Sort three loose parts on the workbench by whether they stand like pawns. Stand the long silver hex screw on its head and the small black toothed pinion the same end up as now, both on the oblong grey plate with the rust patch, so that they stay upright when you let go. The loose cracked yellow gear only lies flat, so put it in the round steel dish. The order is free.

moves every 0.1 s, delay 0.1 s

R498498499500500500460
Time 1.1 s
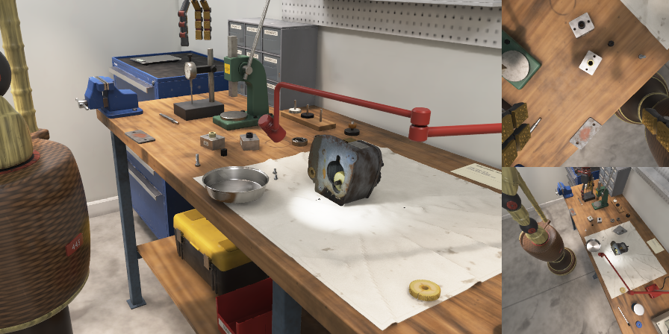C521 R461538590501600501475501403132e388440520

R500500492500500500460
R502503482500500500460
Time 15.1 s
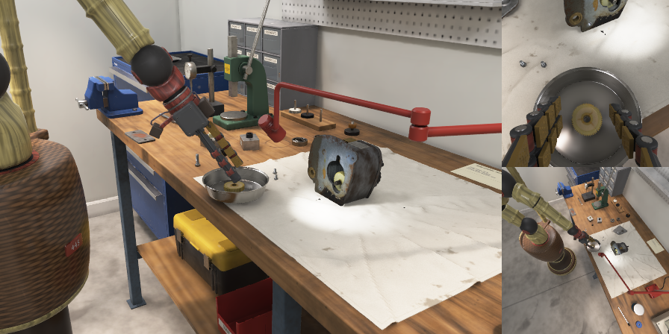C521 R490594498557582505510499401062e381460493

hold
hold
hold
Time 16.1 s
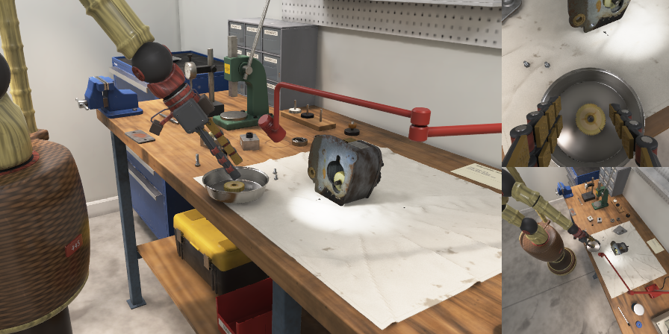C521 R489592501556583506511500401061e381456493

R494496553498491515500
R489497561495489519500
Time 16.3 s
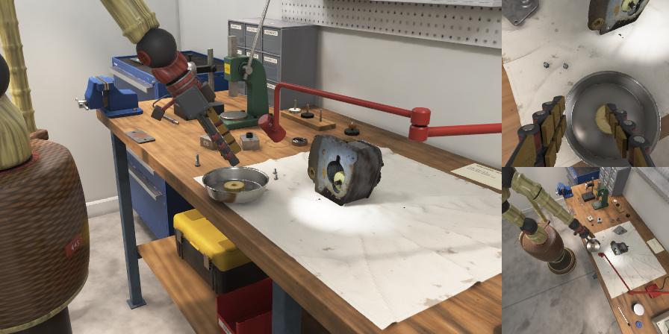C521 R489589508552585508514500401048e387449495

R488496568492489521500
R490500568491489521500
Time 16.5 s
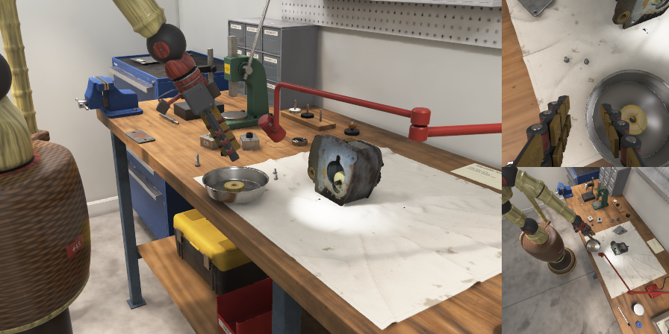C521 R487589519543589511521502402040e389449498

R493503561494490518500
R492504555497491516500
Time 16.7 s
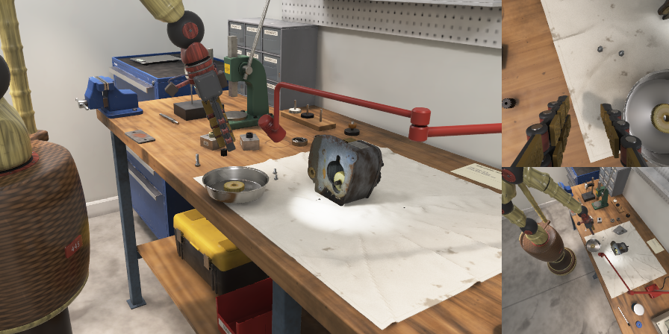C521 R485589534528596506528498404040e395450505

R491503553497491515500
R491505550496491513500
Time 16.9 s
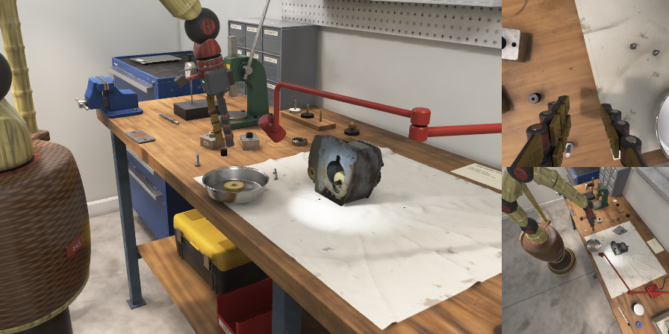C521 R484590546516599504534498406040e402452511

R493509543497493510500
R495512528499496506500
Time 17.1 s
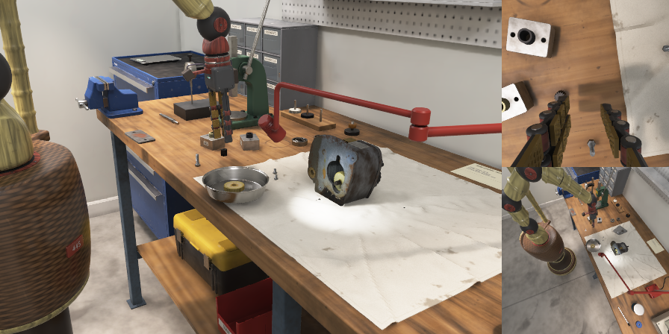C521 R482592557506600501541498409040e407455518

R496511513
R497505503
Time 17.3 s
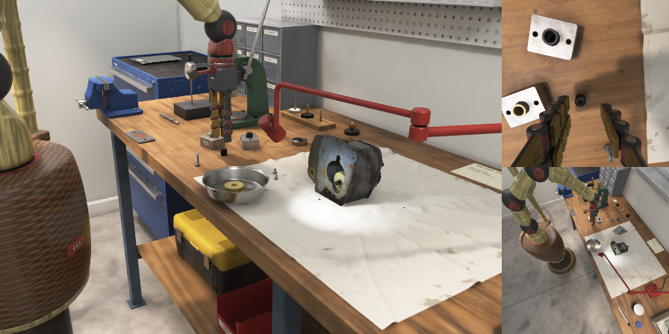C521 R481595564501600498544498410040e411459523

hold
hold
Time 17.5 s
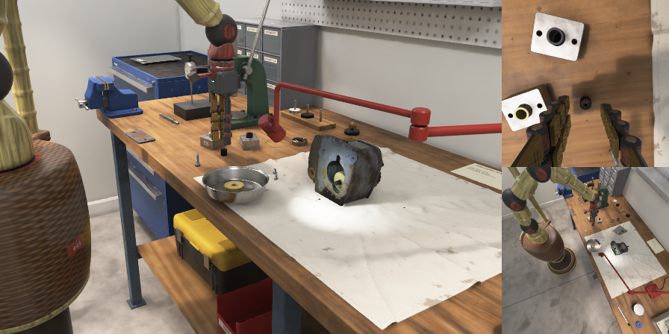C521 R481597565500600499544499410040e412460524

hold
hold
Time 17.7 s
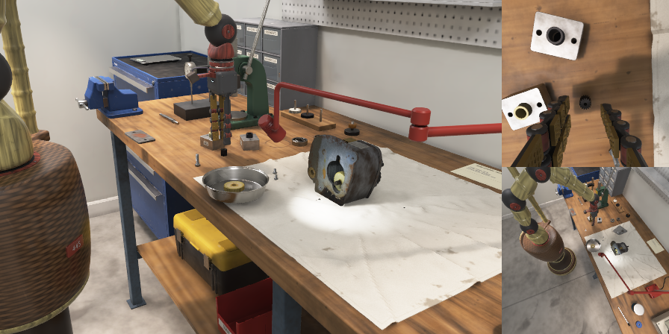C521 R481596564500600499544499410040e412460524

hold
hold
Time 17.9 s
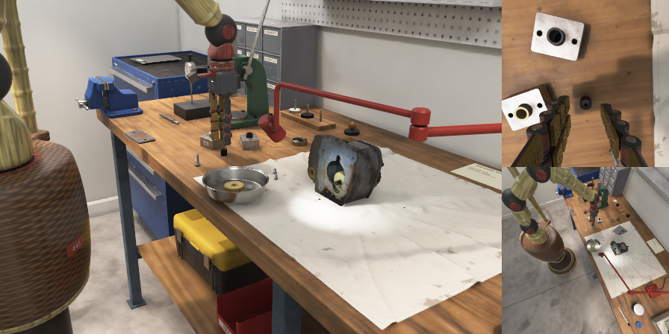C521 R481597565500600500544499410040e412460524

hold
hold
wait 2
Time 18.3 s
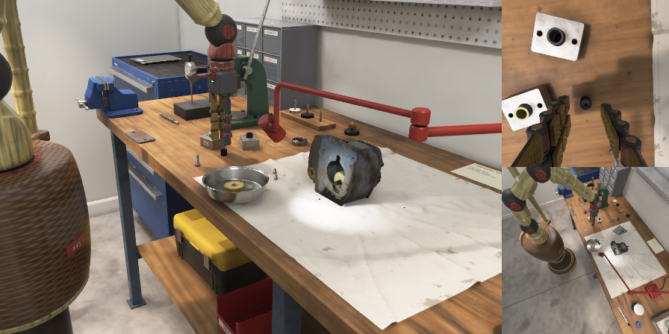C521 R481596565500600500544500410040e412460524

R499504499
R499511499
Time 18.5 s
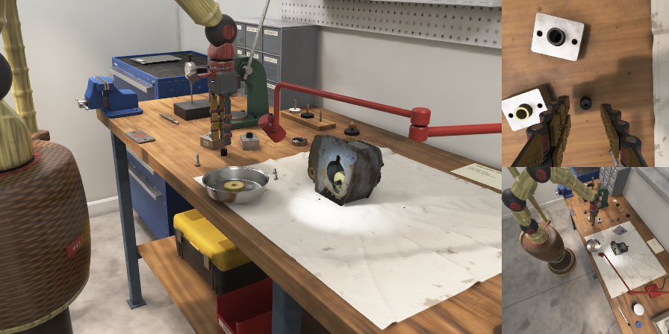C521 R481597565500600500544500410040e412460524

R499515499
R499514499500500500488
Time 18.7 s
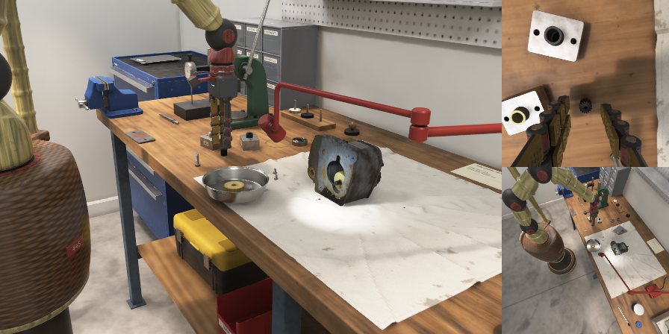C521 R481600565500600500544500410040e413461524

R499511498
R498508498
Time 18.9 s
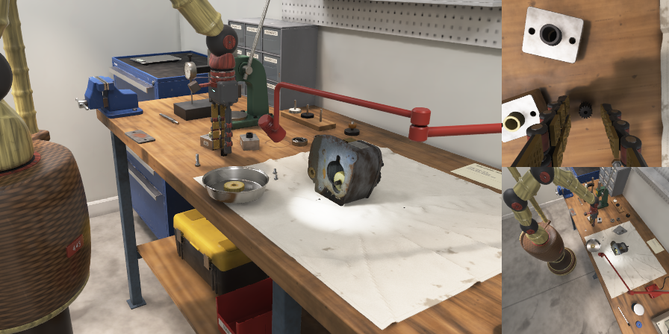C521 R481603565500600500544500410040e415463525

R498503499
hold
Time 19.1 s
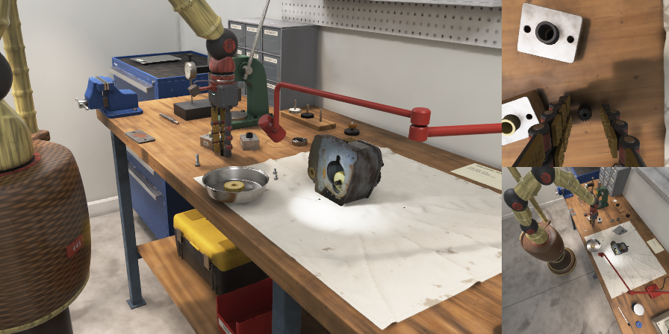C521 R481605564500600500544500410034e415464525

hold
R499498499500500500482
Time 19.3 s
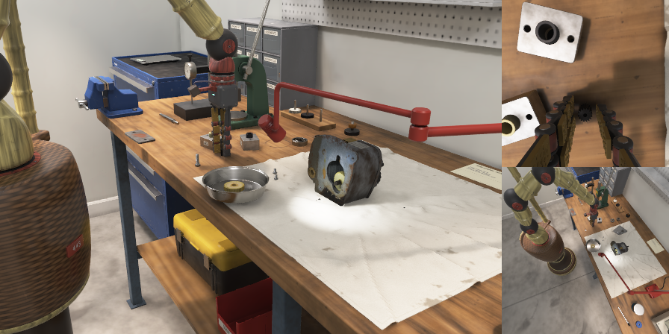C521 R481605564500600500544500410028e416464526

hold
hold
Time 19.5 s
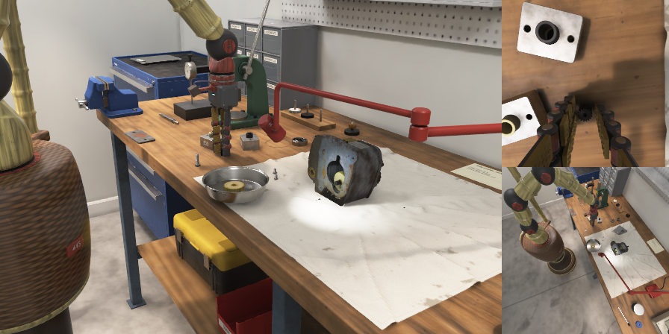C521 R481605564500600499544500410021e416464526

hold
hold
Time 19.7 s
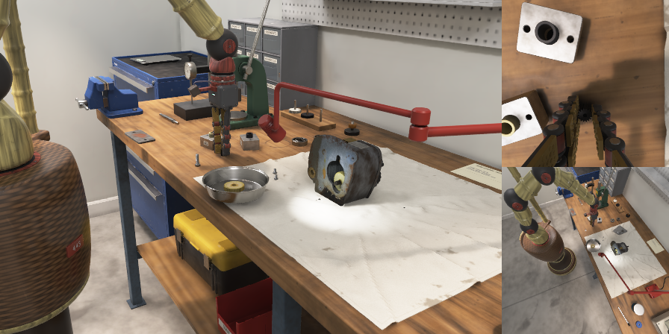C521 R481605564500600499544500410015e416464526

hold
R498498500500500500493
hold
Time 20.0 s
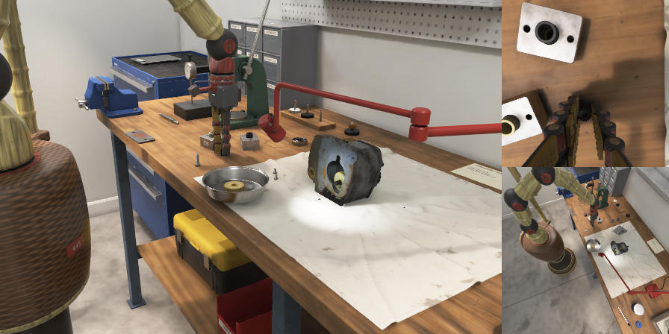C521 R481605564500600499544500410015e416464526

R499498499
hold
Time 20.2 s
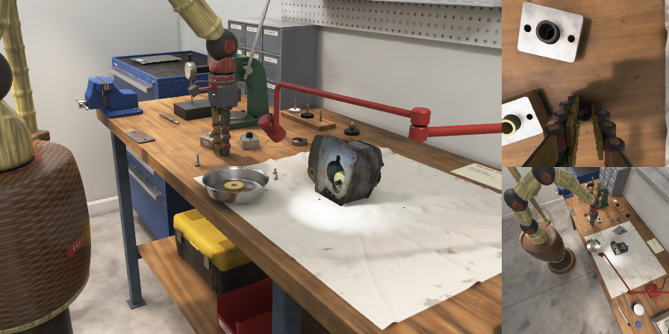C521 R481605565500600499544499410015e416464526

hold
hold
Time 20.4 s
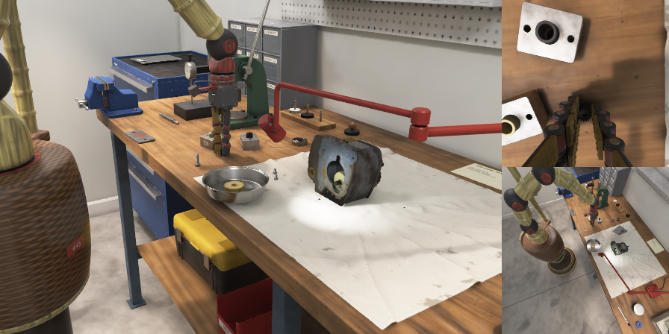C521 R481605564500600499544500410015e416464526

hold
R499488500
R498477500
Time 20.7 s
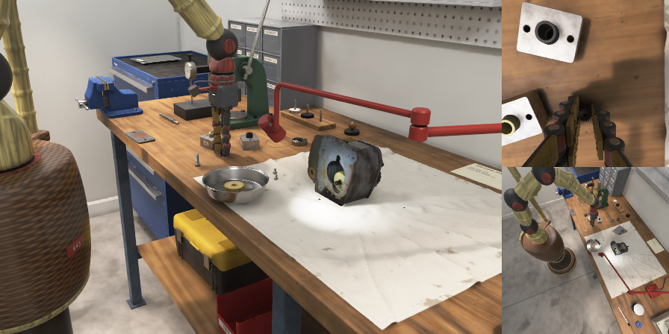C521 R481605564500600499544500410015e416464526

R492468503
R483466507
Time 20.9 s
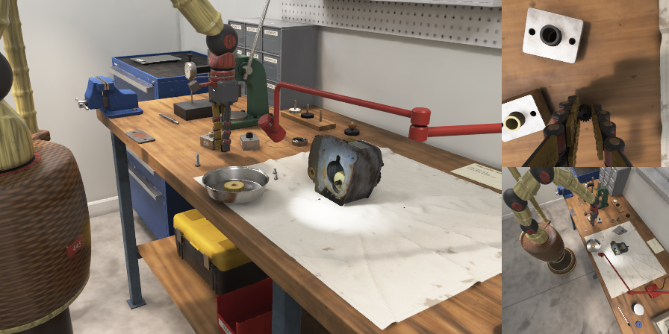C521 R481601565500600500544500410015e414461525

R471471514
R461482520
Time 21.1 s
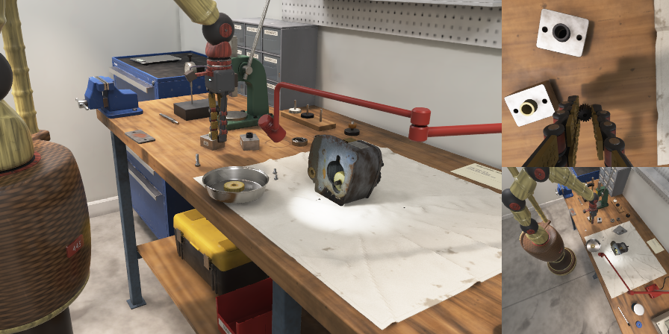C521 R478594566500600500544500410015e409458523

R456493523
R456500524
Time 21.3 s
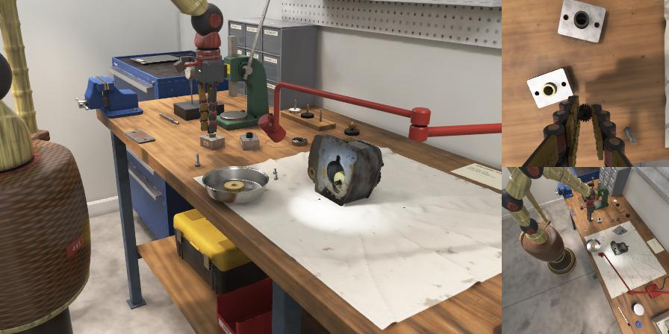C521 R470590570501600499544499410015e403454523

R455503523
R454504523
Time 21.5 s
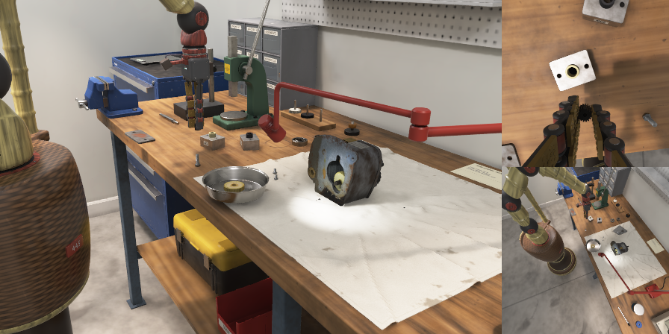C521 R460590576501600499544499410015e398453525

R454503523
R454504522
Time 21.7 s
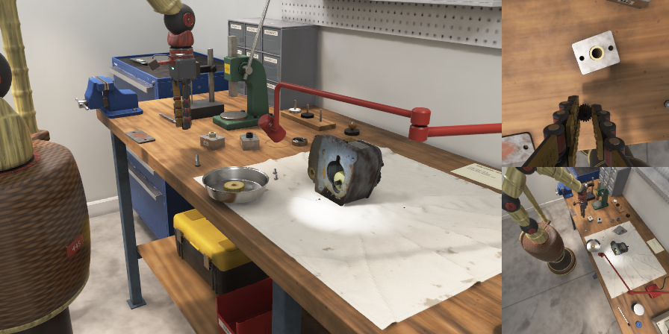C521 R451591581501600499544499410015e394452526

R455504523
R455504523
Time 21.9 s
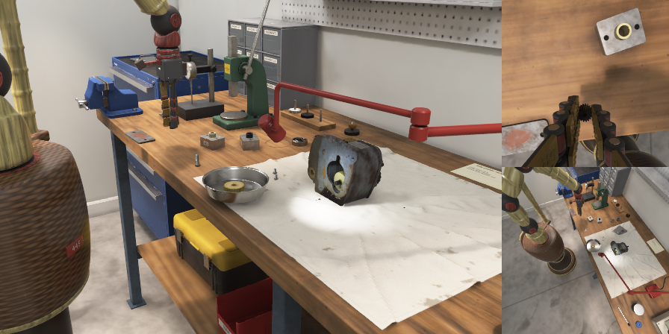C521 R441592586501600499544499410015e390452528

R457503522
R460503520
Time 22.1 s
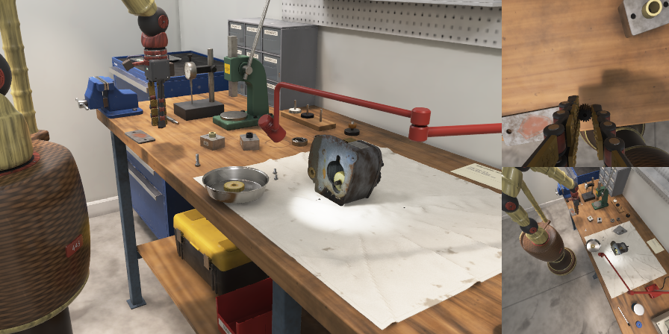C521 R431593591501600499544499410015e386452530

R469502516
R479501510
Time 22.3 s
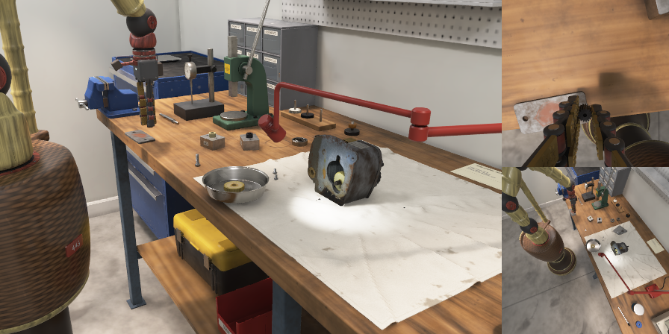C521 R422594596500600499544499410015e383452532

R490500505
hold
